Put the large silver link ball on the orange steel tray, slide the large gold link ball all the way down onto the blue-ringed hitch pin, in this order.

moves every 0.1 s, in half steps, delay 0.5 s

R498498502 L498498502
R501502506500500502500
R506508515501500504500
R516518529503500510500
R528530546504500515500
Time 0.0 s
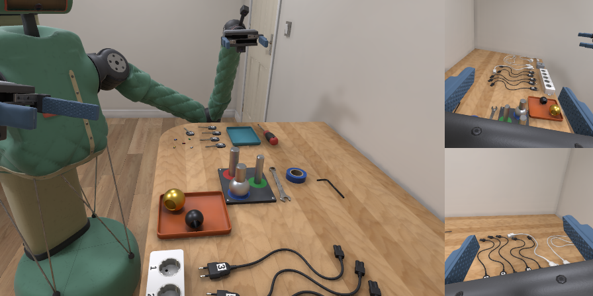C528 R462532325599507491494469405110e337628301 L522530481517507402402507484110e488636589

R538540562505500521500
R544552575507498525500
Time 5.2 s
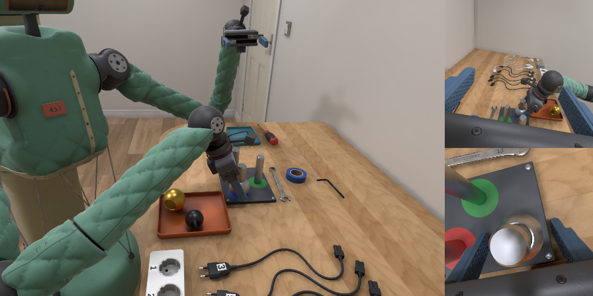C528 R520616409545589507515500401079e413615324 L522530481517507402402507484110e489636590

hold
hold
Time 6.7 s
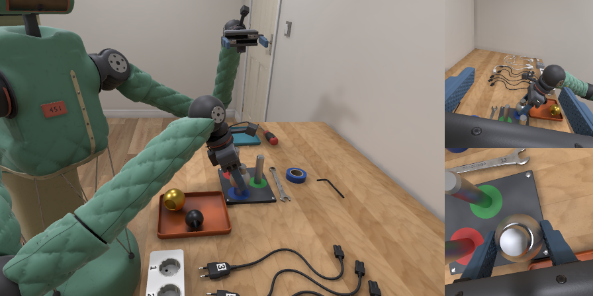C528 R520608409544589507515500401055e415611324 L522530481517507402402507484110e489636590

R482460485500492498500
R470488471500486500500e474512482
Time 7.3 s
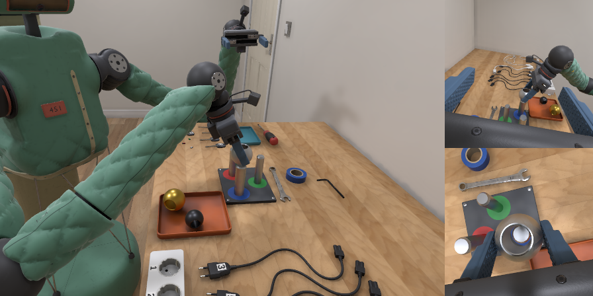C528 R520589408545589507516500401055e420600324 L522530481517507402402507484110e489636590

R450538455500478500500
R462528466500484500500
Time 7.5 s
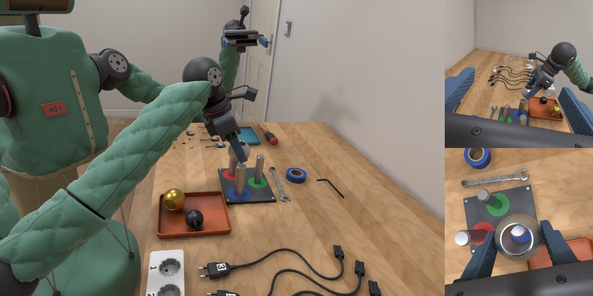C528 R517588406545589509520500402055e417600322 L522530481517507402402507484110e489636589

R475516478500488500500
R485506490
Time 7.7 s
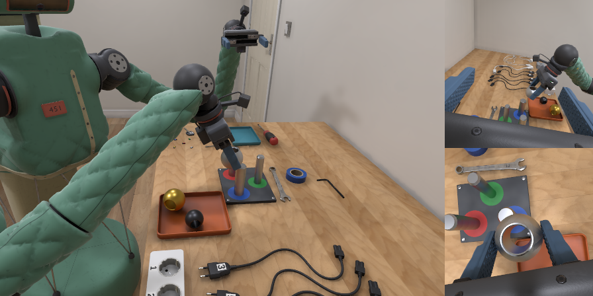C528 R512591401544589513528500404055e410604317 L522530481517507402402507484110e488636589

hold
hold
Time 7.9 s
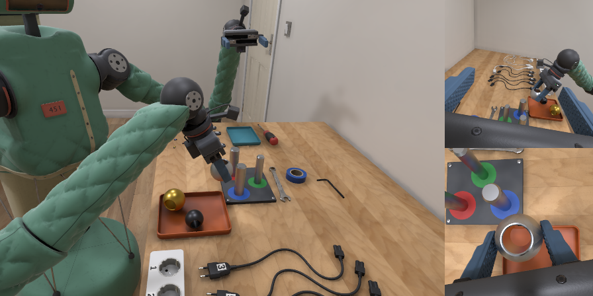C528 R506597396542589517538500407055e401607312 L522530481517507402402507484110e488636590

hold
R498504500
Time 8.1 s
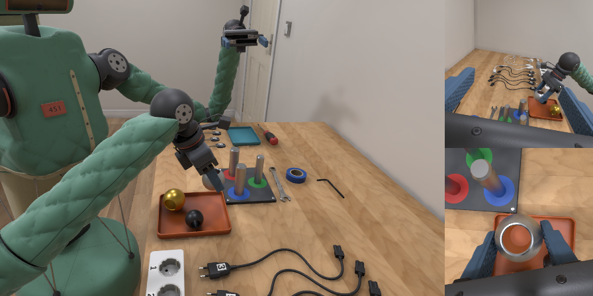C528 R503600393541589519542500409055e395609309 L522530481517507402402507484110e488636590

R498514500
R498532500500500500500
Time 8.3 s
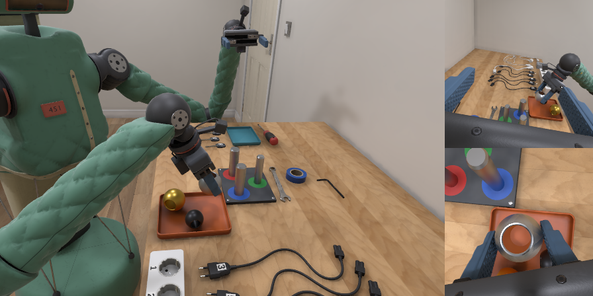C528 R501602391541589521546500411055e393610308 L522530481517507402402507484110e488636590

R498542500500500502500
R496548499
R496542499
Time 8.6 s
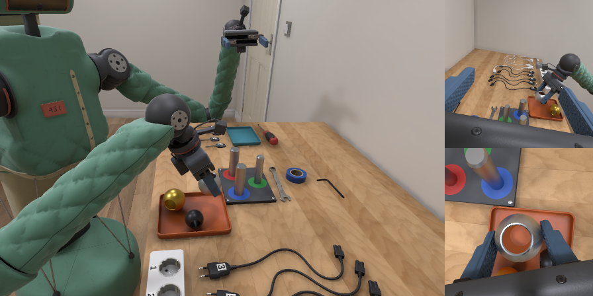C528 R501602391540589520546500411055e392610308 L522530481517507402402507484110e488636589

R496532499
R496520499
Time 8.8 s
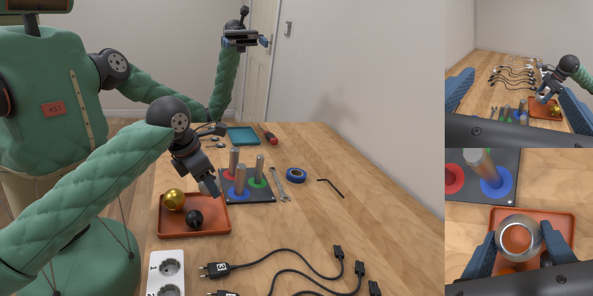C528 R501604391540589521546500411055e392611309 L522530481517507402402507484110e488636590

R496510499
R498502498
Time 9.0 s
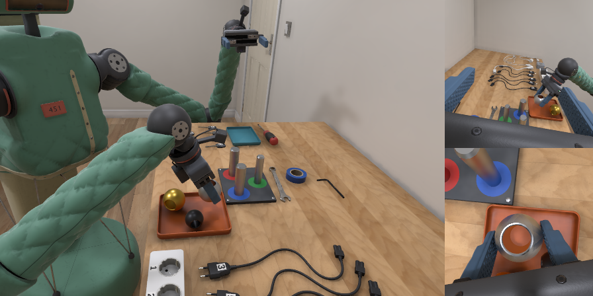C528 R501608391540589520546500411055e391613309 L522530481517507402402507484110e488636590

R498498498
hold
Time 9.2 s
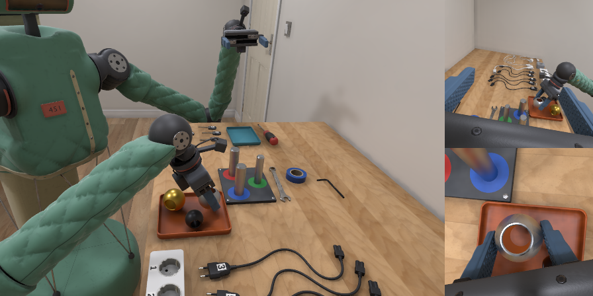C528 R501614391539590520546500411055e389616309 L522530481517507402402507484110e488636590

hold
R498496500
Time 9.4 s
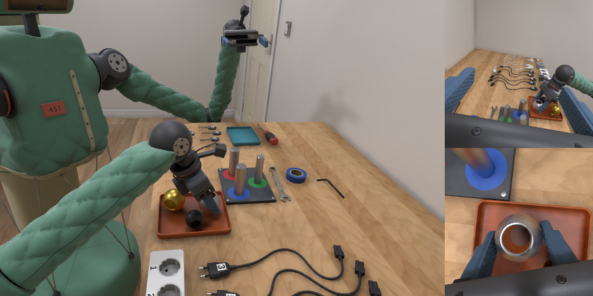C528 R501616391539590520546500411055e388617309 L522530481517507402402507484110e488636590

hold
hold
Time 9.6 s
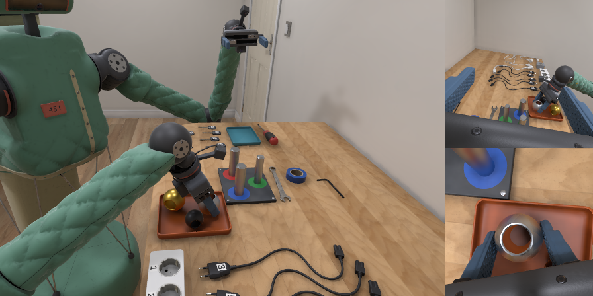C528 R501617391539590520546500411055e388617309 L522530481517507402402507484110e488636590

hold
hold
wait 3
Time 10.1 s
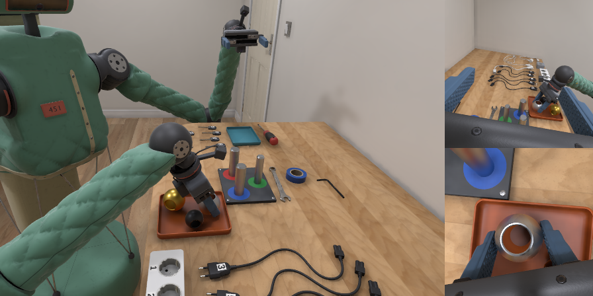C528 R501617391539590520546500411055e388617309 L522530481517507402402507484110e488636590

R498498500500500500512
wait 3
R496496499
R494490497
R492482497
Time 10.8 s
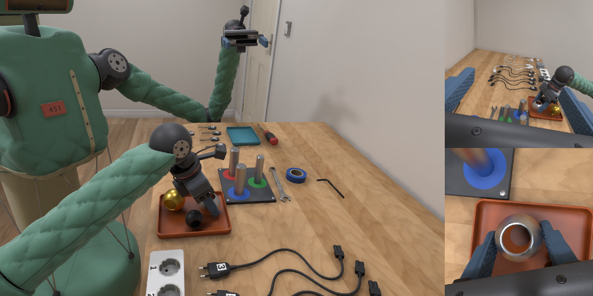C528 R501617391539590520546500411055e388617309 L522530481517507402402507484110e488636590

R489472494497496504500
R485464494493492507500
R482458496488484512500
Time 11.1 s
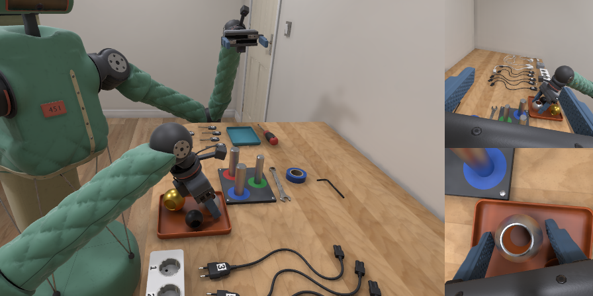C528 R501617391539590520546500411067e388617309 L522530481517507402402507484110e488636590

R478456497483476520500
R474462498478468527500
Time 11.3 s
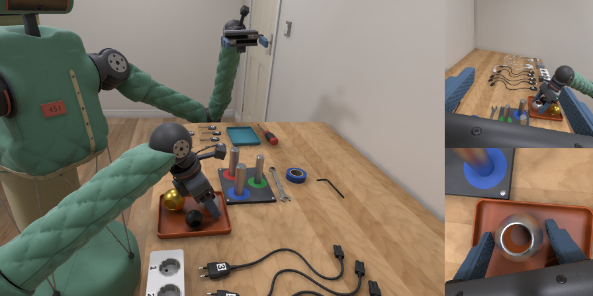C528 R501617391539590520546500411067e388617309 L522530481517507402402507484110e488636590

R472466500473464533500
R469474504471462534500
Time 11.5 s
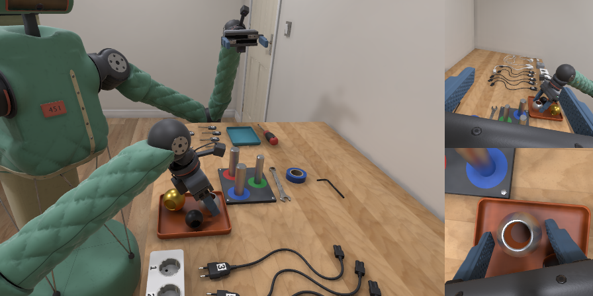C528 R500614391538590520547500412067e388616309 L522530481517507402402507484110e488636590

R467476505471460534503e558424516
R464480509471458536500e548388505
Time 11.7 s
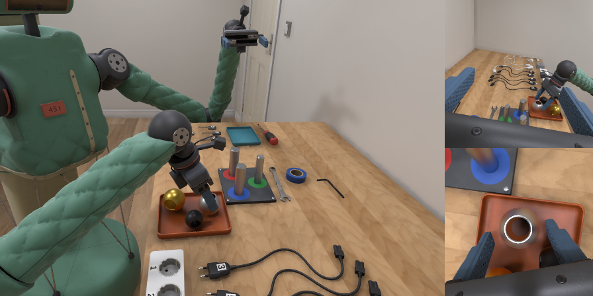C528 R498611390535592519549499413067e391611308 L522530481517507402402507484110e488636590

R464480509471460536500e544356504
R464482509471460534500e539354510
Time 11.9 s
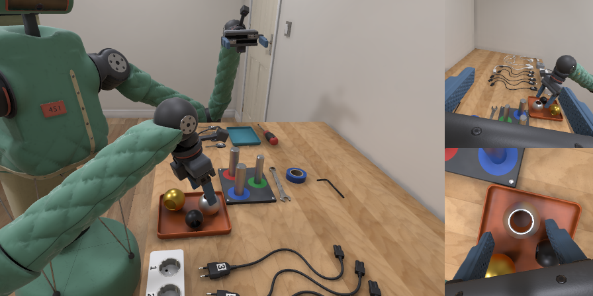C528 R496606390523596514560497420067e395605308 L522530481517507402402507484110e488636590

R464486509471460534500e539362522 Le501504496
R469488508475466531500e536376529
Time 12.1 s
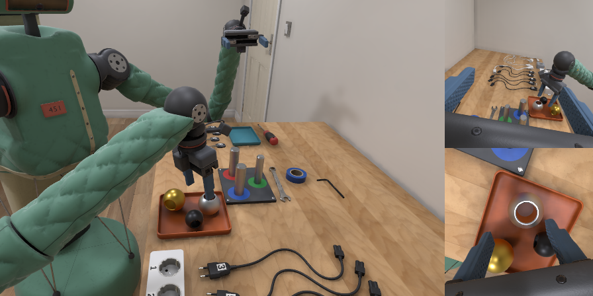C528 R493604390510599507571498429067e401599310 L522530481517507402402507484110e488636590

R473488506478472525500e530390530
R479492505485478518500e522416527
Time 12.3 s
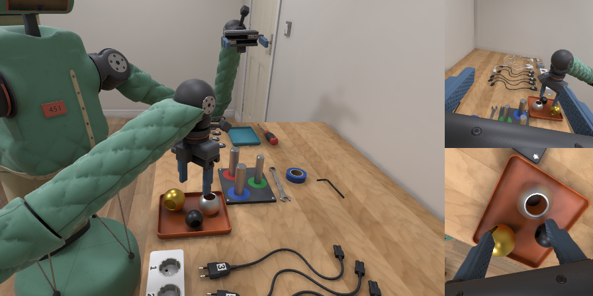C528 R489602391497600497581501441070e406588310 L522530481517507402402507484110e488636590

R485494504490484513500e517442523
R492496503495492507500e514474516
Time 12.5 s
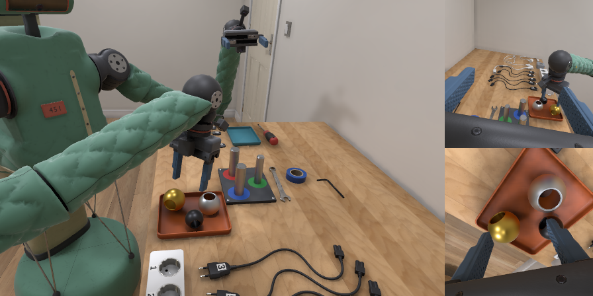C528 R487601392488598487587504450070e410572310 L522530481517507402402507484110e489636590

hold
hold
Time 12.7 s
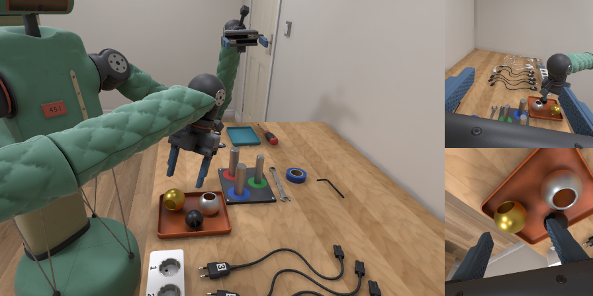C528 R483600393479595475592511462070e413558313 L522530481517507402402507483110e488636590

R496506497e504500503
R495516495e502494502
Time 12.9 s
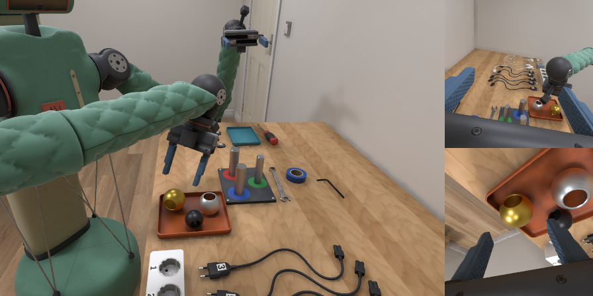C528 R481599393473590465594517471070e415548316 L522530481517507402402507484110e488636590

R491530491e498484502
R490542488500502498500e496480501
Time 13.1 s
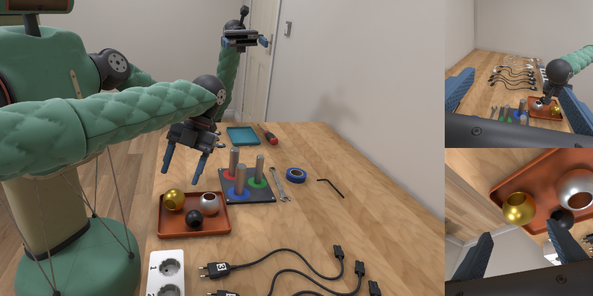C528 R480599394472588462595519474070e416544317 L522530481517507402402507484110e488636590

R488548486e495474503
R488546488e499476506
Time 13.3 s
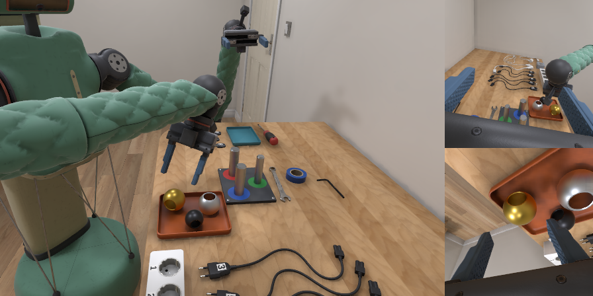C528 R480599394471588462595520474070e416544317 L522530481517507402402507484110e488636590

R491538491e501480506
R493528493e503484507
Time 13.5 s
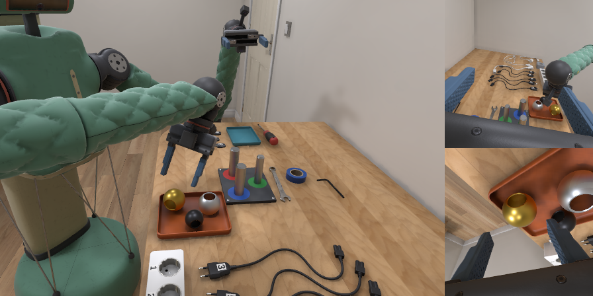C528 R480601393472588462595519474070e416543317 L522530481517507402402507484110e488635590

R495516495e503484507
R496506497e505486507
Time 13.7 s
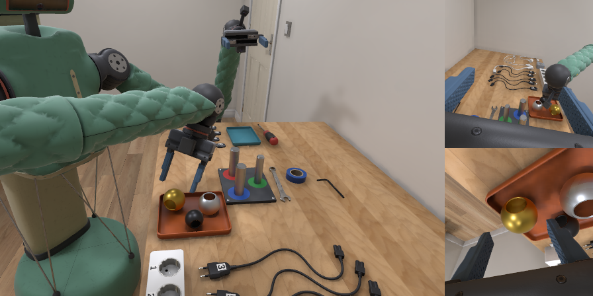C528 R479605392472588462595519474070e415540317 L522530481517507402402507484110e488636590

R496502497e507496507
Re504500503
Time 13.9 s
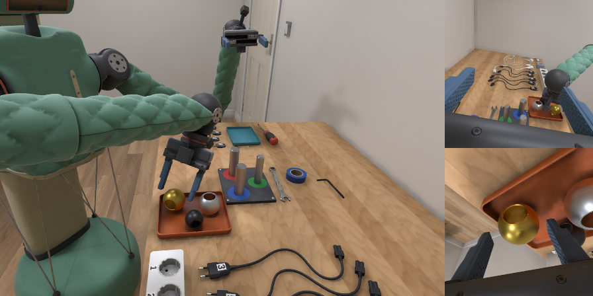C528 R478611391472588462595519473070e414537317 L522530481517507402402507484110e488636590

R498498500
R498496500502500500460
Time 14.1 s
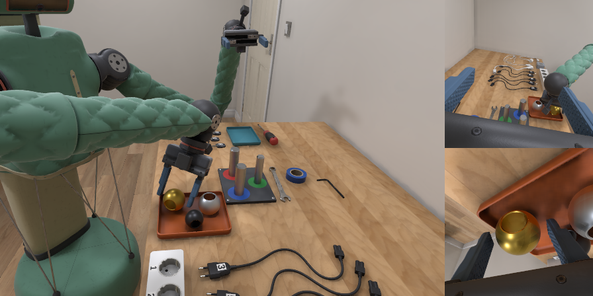C528 R477614390472588462595519473070e414534318 L522530481517507402402507484110e488636590

R498496500500500500460
R498496500500500498460
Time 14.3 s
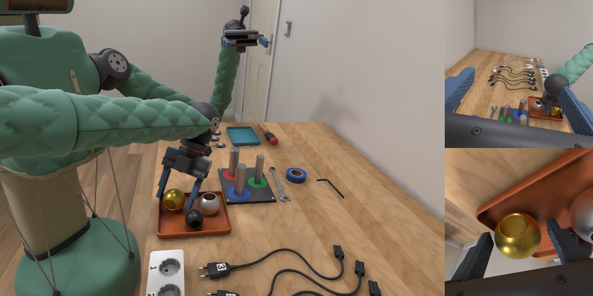C528 R477615390472588462595519473070e413532318 L522530481517507402402507484110e488636590

R498498500500500498460
R498496500500500500490
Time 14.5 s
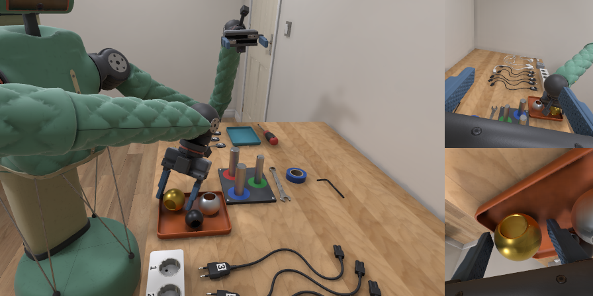C528 R477616390472588462595519473070e413532318 L522530481517507402402507484110e488636590

R498496500500500500490
R498496500500500500490
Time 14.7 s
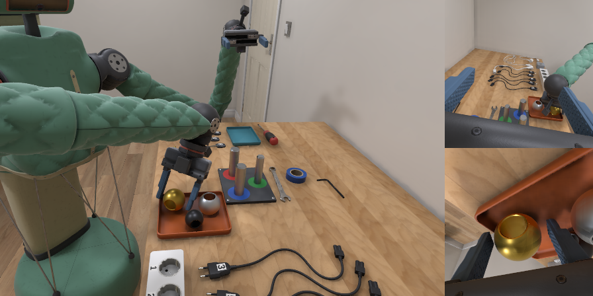C528 R477616390472588462595519473070e413531318 L522530481517507402402507484110e488636590

hold
hold
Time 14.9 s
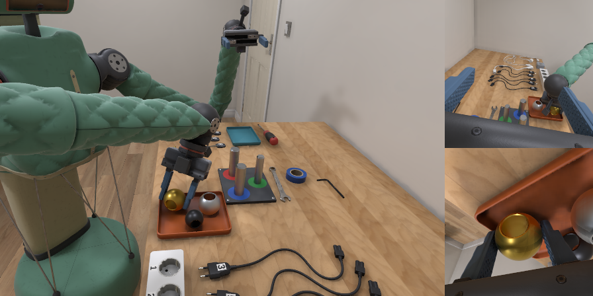C528 R477615390472588462595519474055e413531318 L522530481517507402402507484110e488636590

hold
hold
